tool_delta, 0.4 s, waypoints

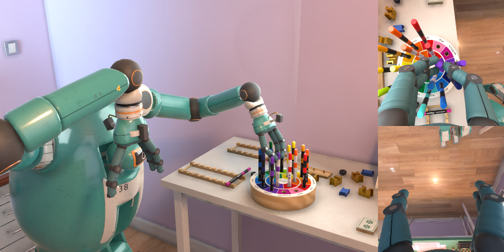R -143 430 893, 0 100 0, 60 1 80, 126, tips 0 -75 146, 12 74 147, -12 74 147. L 269 598 1359, 34 87 -35, -72 0 -70, 5, tips 0 11 145, 12 -12 146, -12 -10 145. Base. Camera 764, -2 33 94, 100 5 0

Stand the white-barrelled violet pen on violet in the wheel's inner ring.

R500500500500500500500 L510500482500500500508t500504500i500496500m500496500 B500500500
